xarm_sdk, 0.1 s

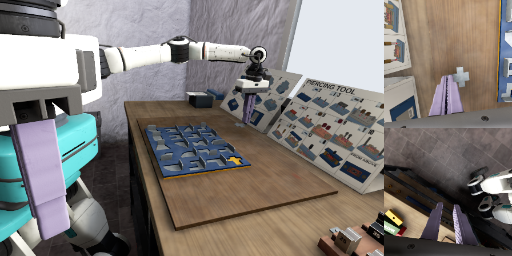R 330 -275 181, 0 0 -100, -82 57 0, 24. L 584 461 74, 0 1 -100, -82 -57 -1, 1. Base. Camera 492 -420 350, -14 92 -36, 98 18 8
right.set_servo_cartesian([330.0, -275.1, 180.5, -179.8, 0.1, -124.7])
right.set_gripper_position(162)
left.set_servo_cartesian([584.0, 461.4, 73.6, -179.6, 0.2, -55.4])
left.set_gripper_position(9)
base.move(0.0, 0.0, 0.0)

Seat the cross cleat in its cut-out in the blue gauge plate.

left.set_servo_cartesian([580.1, 411.6, 75.6, -179.6, 0.2, -71.9])
left.set_gripper_position(3)
